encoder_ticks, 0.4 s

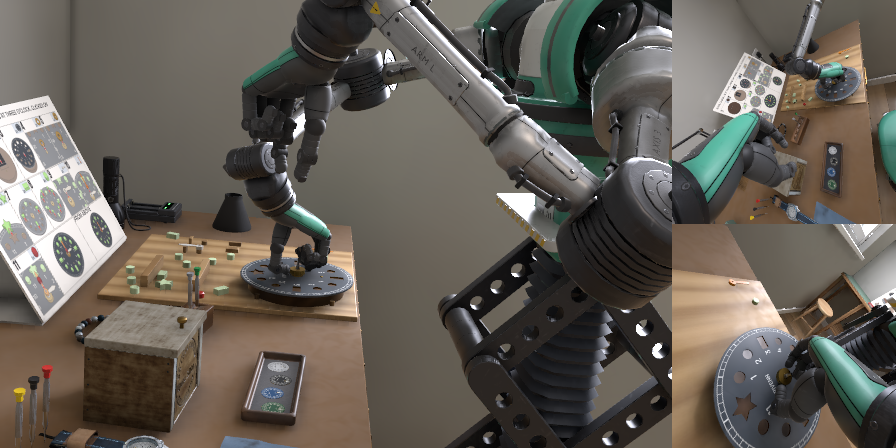R joints 78 23 -103 82 96 -102 -151, 383 -117 815, -1 1 -100, -85 -53 0, 17, tips 17 24 107, 17 69 108, 7 44 74, -10 40 66, -21 39 60. L joints 26 57 -1 125 86 -90 -15, 401 231 1063, 0 0 -100, -57 82 0, 13, tips 15 -27 125, 15 -67 126, 7 -44 74, -10 -40 66, -22 -39 60. Torso joints 292. Base. Camera 386 1011 1206, -5 -97 -26, -99 3 10
2941,2312,880,2984,3140,892,330,17,17,24,107,17,69,108,7,44,74,-10,40,66,-21,39,60,2340,2696,2035,3468,3023,1028,1875,13,15,-27,125,15,-67,126,7,-44,74,-10,-40,66,-22,-39,60,292,0,0,2048

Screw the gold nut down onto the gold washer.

2938,2308,878,2979,3136,893,331,10,18,29,107,18,64,108,7,44,74,-10,41,66,-21,39,59,2341,2695,2035,3468,3023,1028,1875,13,16,-26,124,15,-67,126,7,-44,74,-10,-39,66,-21,-39,59,292,0,0,2048
